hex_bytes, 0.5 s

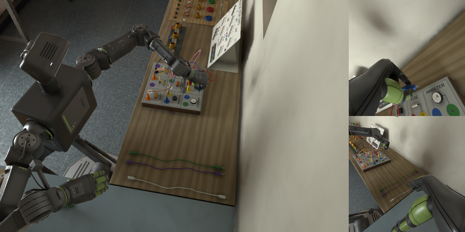R -270 869 363, -17 87 47, 94 -1 35, 96, tips 15 -12 123, 21 106 124, 4 106 125, -13 107 122, -28 104 102. L 157 1084 965, 5 95 30, -100 5 1, 2, tips 15 -34 125, 16 -58 126, 7 -44 64, -10 -42 57, -22 -41 52. Base. Camera 1247, 2 81 59, 100 -2 0

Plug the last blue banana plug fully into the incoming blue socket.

80080080080080080000080080080080080080080080080080080080080080080077A9E39379AE582B56FE9800800800800800800800800800800800800800800800800800800
